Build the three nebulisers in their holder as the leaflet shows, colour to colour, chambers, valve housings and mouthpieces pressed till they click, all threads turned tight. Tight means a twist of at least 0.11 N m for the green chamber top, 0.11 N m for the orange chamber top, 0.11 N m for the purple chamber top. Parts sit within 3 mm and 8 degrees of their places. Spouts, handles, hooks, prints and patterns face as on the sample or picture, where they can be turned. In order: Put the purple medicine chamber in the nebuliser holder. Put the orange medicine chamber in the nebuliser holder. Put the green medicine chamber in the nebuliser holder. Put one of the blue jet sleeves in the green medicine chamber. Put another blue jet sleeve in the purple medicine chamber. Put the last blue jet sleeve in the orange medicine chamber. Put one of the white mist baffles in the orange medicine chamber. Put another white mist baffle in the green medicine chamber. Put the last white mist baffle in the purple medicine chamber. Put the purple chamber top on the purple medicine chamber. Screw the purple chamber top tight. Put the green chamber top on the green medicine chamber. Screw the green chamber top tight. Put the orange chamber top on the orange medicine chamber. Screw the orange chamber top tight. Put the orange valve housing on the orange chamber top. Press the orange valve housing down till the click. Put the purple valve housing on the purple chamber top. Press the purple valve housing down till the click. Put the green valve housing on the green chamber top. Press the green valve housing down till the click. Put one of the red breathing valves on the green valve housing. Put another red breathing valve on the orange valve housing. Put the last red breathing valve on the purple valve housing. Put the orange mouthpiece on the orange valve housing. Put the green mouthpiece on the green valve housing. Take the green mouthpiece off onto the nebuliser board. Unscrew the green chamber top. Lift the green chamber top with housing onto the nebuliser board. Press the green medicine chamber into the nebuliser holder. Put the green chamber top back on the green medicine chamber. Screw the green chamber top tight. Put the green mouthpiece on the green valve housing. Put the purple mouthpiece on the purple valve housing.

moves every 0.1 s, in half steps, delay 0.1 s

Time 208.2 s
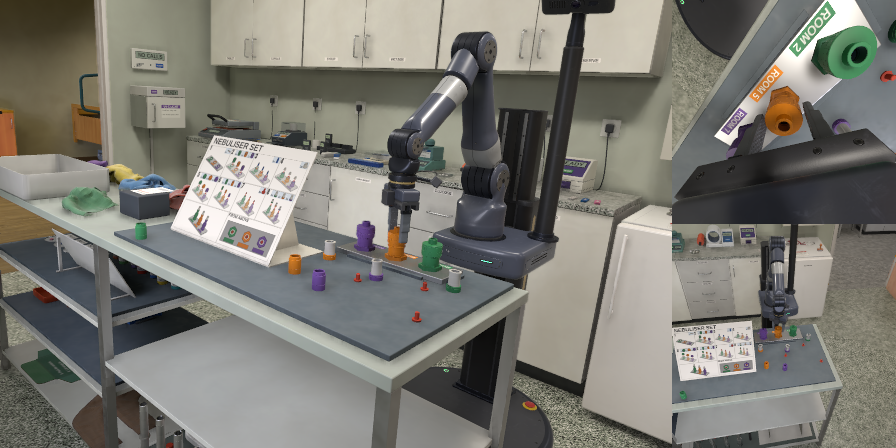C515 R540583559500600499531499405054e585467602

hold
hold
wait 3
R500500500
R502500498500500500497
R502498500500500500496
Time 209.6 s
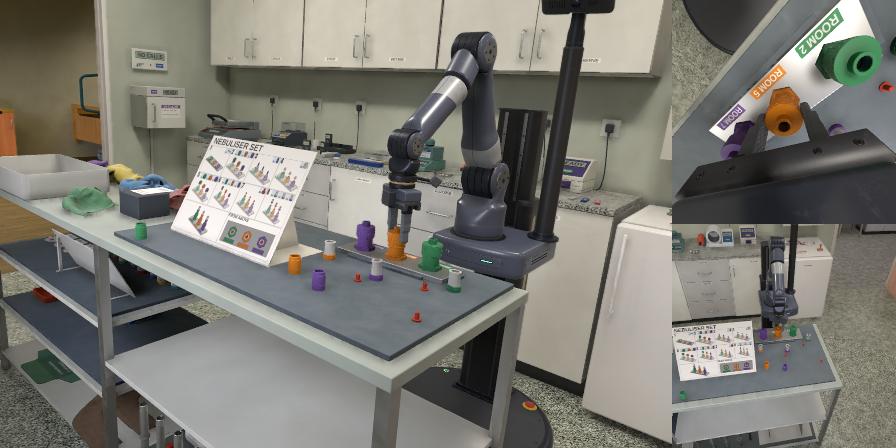C515 R540584559500600500540500408047e585467602

R500500500500500500496
R500500500500500500509
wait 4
R500500500500524500500
R500500500500552500500
R500500500500578500500
R500500500500596500500
R500500500500604500500
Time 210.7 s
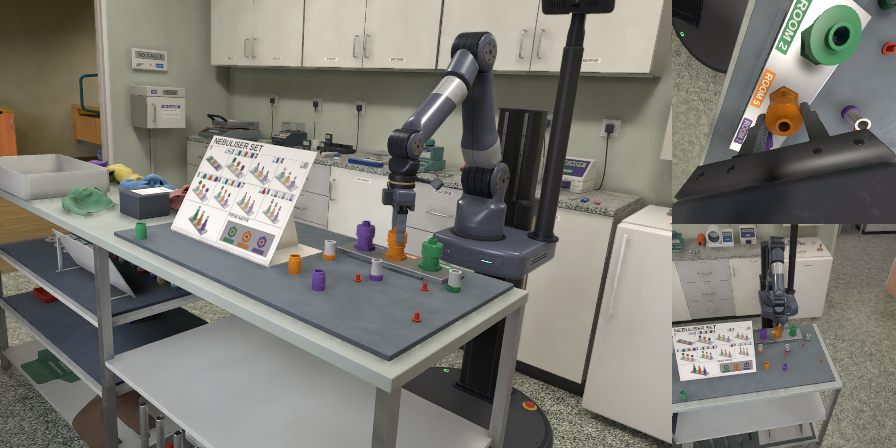C515 R540584559500600500497500400047e585467602

R500500500500606500500
R500500500500608500500
R500500500500606500500
R500500500500604500500
R500500500500606500500
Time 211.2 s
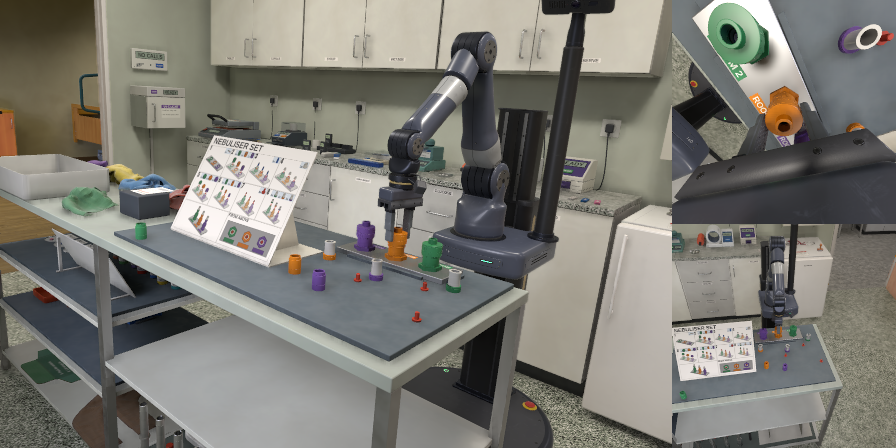C515 R540584559500600499415500447047e585467602

R500500500500606500500
R500500500500606500500
R500500500500606500500
R500500500500608500500
R500500500500608500500
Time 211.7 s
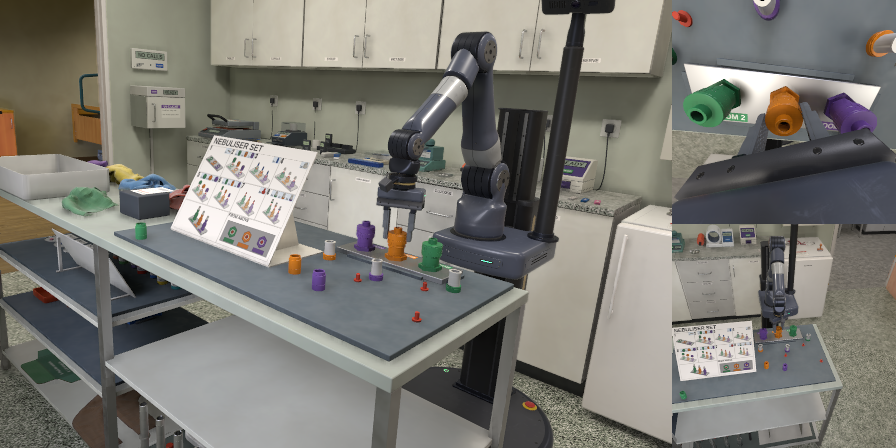C515 R540584559500600500409500541047e585467602

R500500500500606500500
R500500502500604500500
R500500502500604500500
R500500502500606500500
R500500500500604500500
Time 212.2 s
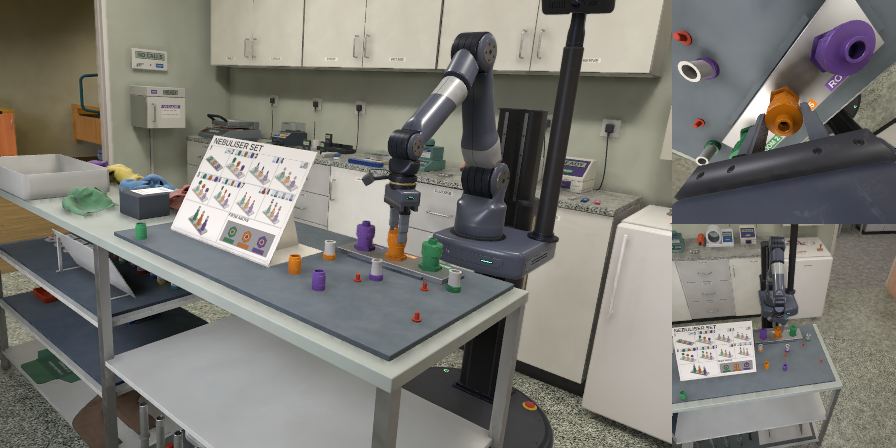C515 R540584559500600500484500599047e584467601

R500500500500606500500
R500500500500606500500
R500500502500606500500
R500500502500604500500
R500500500500606500500
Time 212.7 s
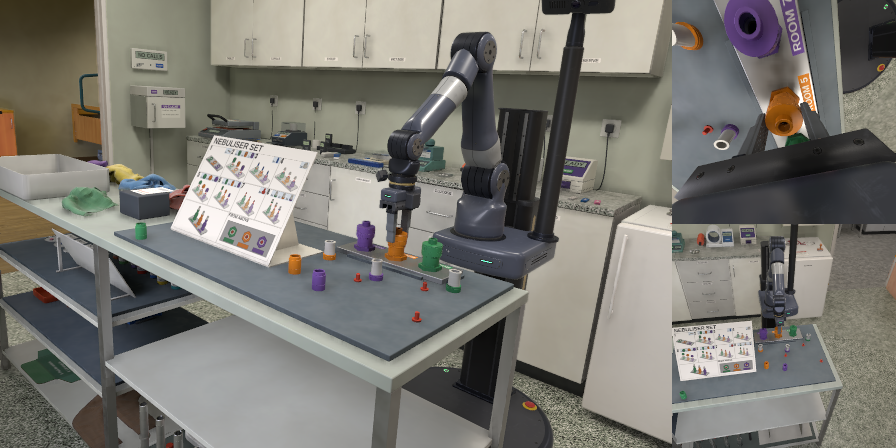C515 R540584559500600500574500568047e584467601

R500500500500606500500
R500500502500608500500
R500500502500604500500
R500500502500586500500
R500500502500562500500
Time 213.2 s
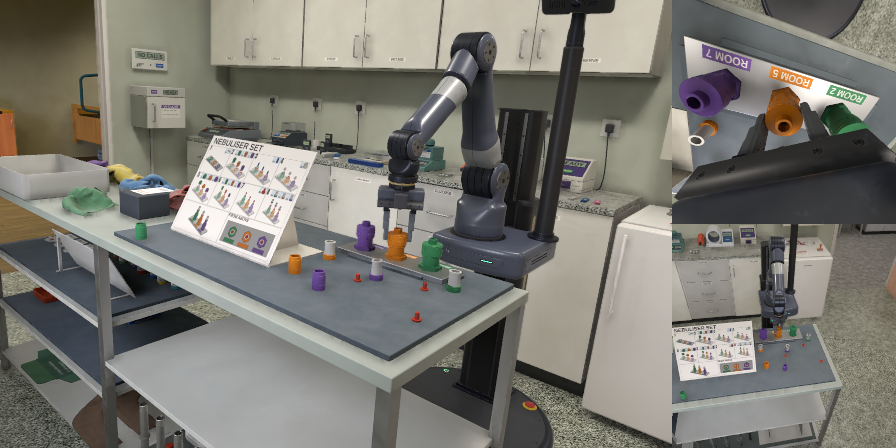C515 R540584559500600500598500478047e584467601

R500500502500540500500
R500500502500520500510
R500500500500506500507
hold
R500498502500500500500
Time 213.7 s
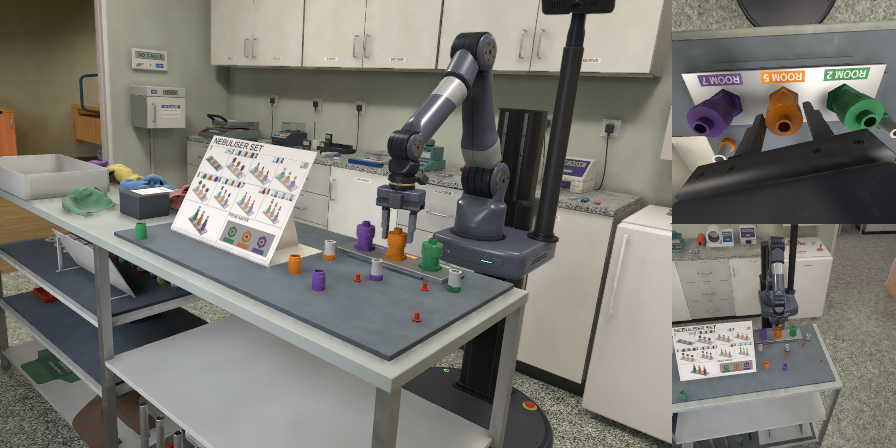C515 R540584559500600499589499454054e584467601

R500498502500496500500
R500500502500476500500
R500500500500450500500
R500498500500424500500
R500498502500404500500
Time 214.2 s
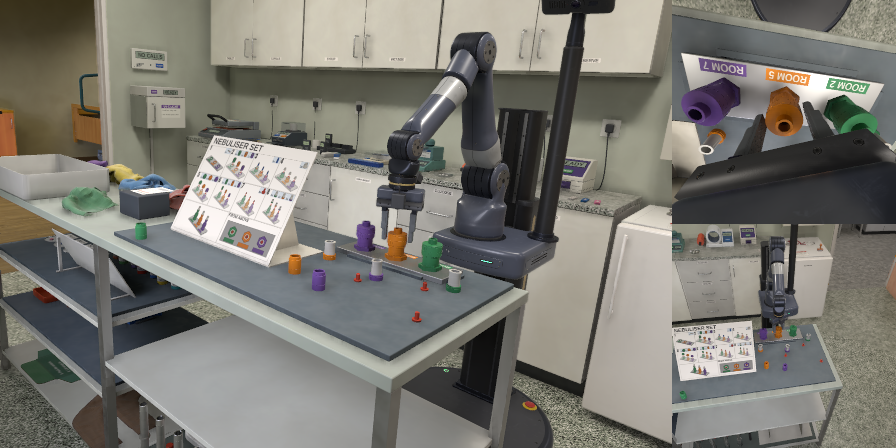C515 R540584559500600500596500471054e584467601

R502500502500396500500
R502500502500394500500
R500498500500392500500
R500498500500392500500
R500500502500396500500
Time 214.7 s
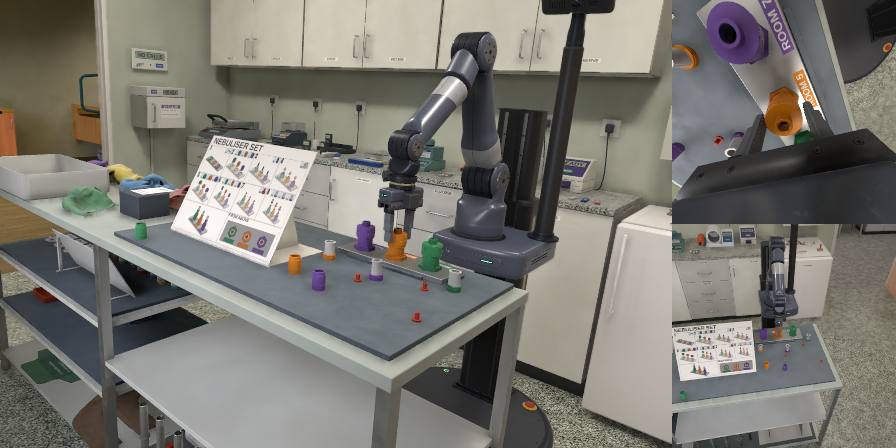C515 R540584559500600500579500561054e584467601

R500500502500394500500
R500500502500394498500
R500498500500394498500
R500498500500396500500
R500500502498394500500
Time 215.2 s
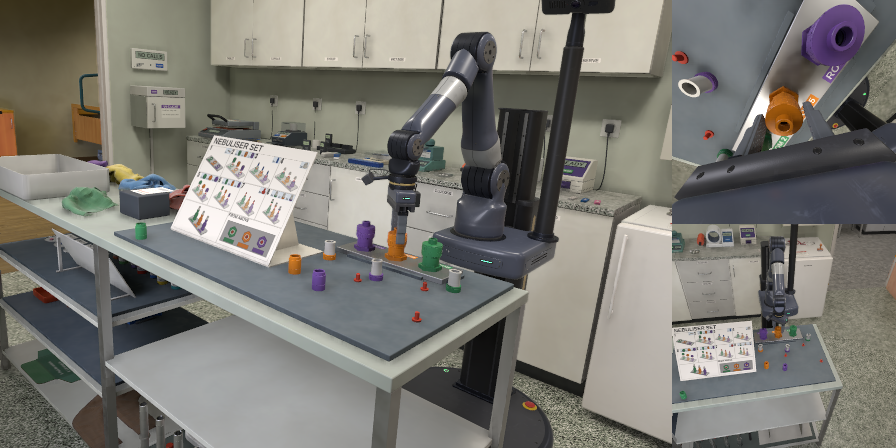C515 R540584559500600500492500600054e584467601

R500500502500392500500
R500500502500394500500
R500500500500394500500
R500498502500394500500
R500498502500392500500
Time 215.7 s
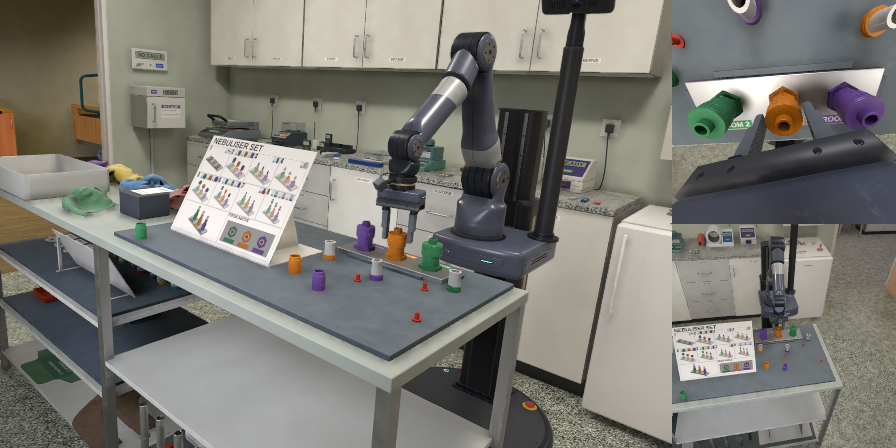C515 R540584559500600500408500539054e584467601

R500500502500394500500
R500500500500396500500
R500498500500394500500
R500498502500394500500
R500500502500394500500
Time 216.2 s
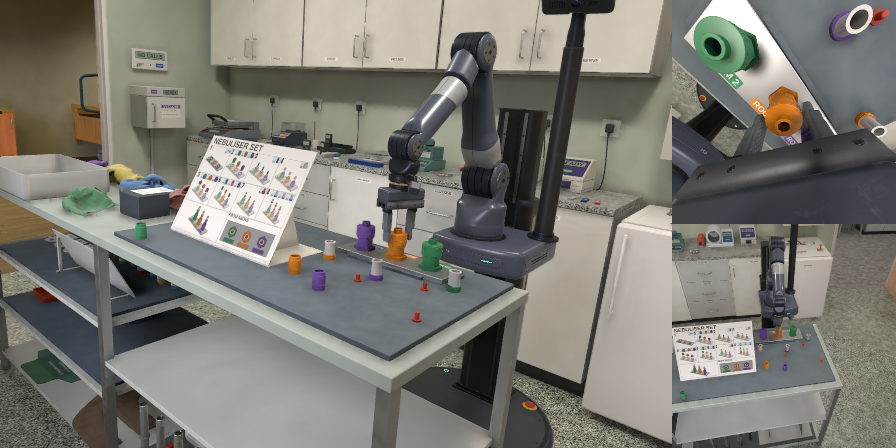C515 R540584559500600500417500444054e584467601

R500500502500394500500
R500500500500392500500
R500498500500394500500
R500498500500400500500
R500500502500414500500
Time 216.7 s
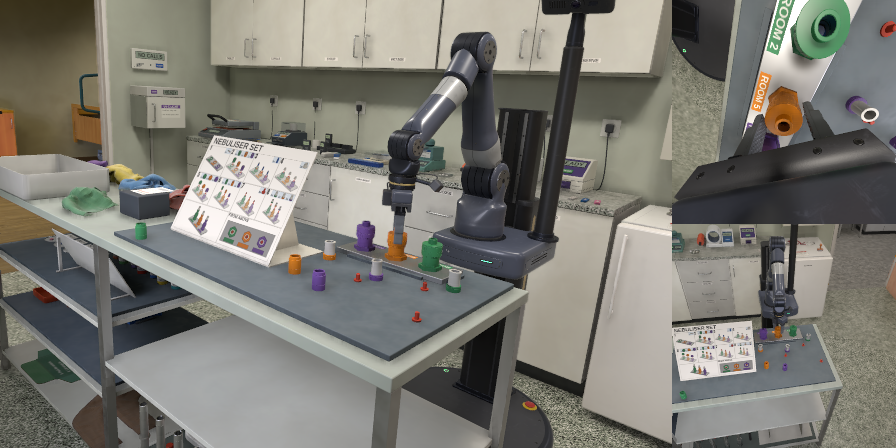C515 R540584559500600500501500400054e584467601

R502500502500434500500
R502500502500464500500
hold
hold
hold
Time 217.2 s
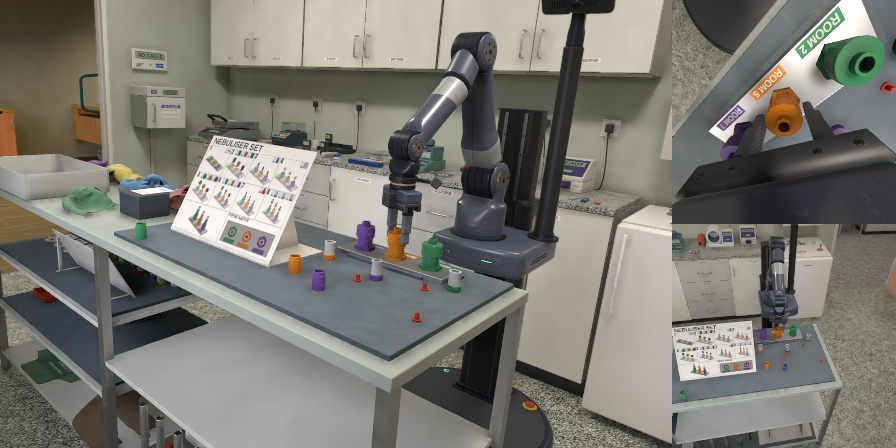C515 R540584559500600500540500408054e584467601

R498498502498500500497
R498498502498500500496
R500500500500500500500
R500500500500500500497
hold
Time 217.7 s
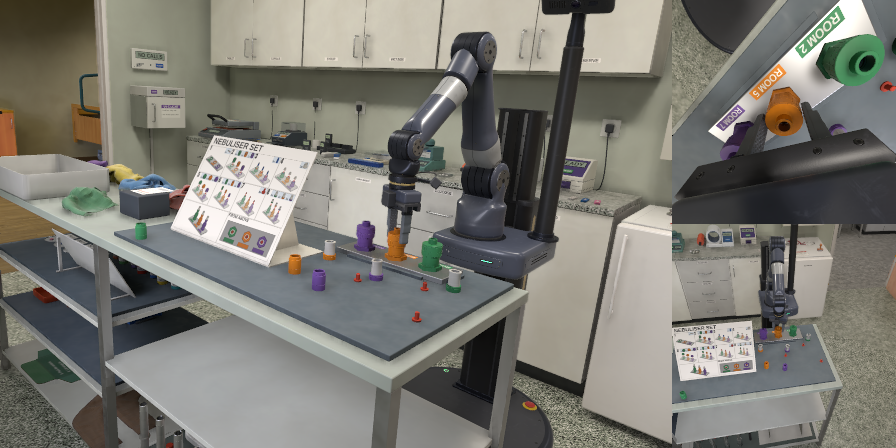C515 R540584559500600499540500408050e584467601

R500498502500500500497
hold
hold
R500498502500500500496
R500498502500500500509
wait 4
R500500502500524500500
R500500502500552500500
R500500502500576500500
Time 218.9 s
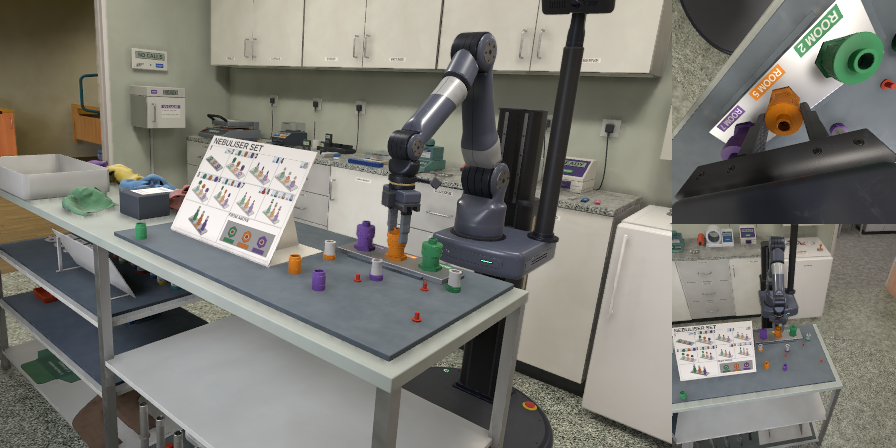C515 R540584559500600499534500406047e584467601

R500500502500594500500
R500500502500604500500
R500500502500606500500
R500500500500604500500
R500500500500606500500
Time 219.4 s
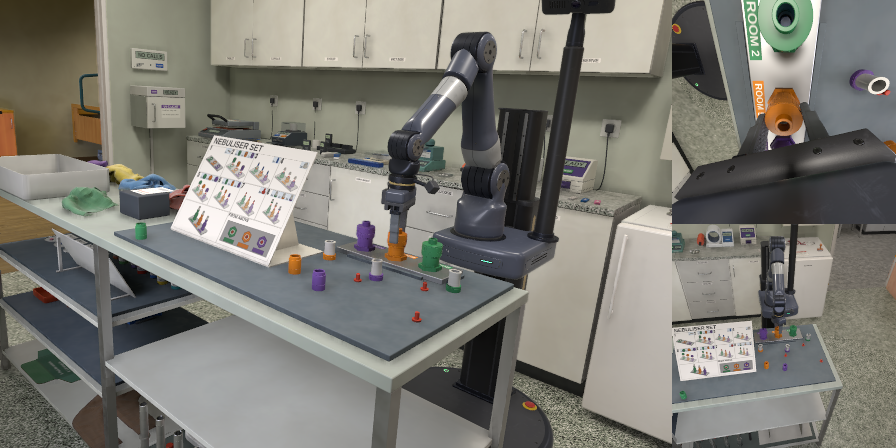C515 R540584559500600500450500413047e584467601

R500500500500606500500
R500500500500604500500
R500500500500606500500
R500500500500606500500
R500500500500604500500
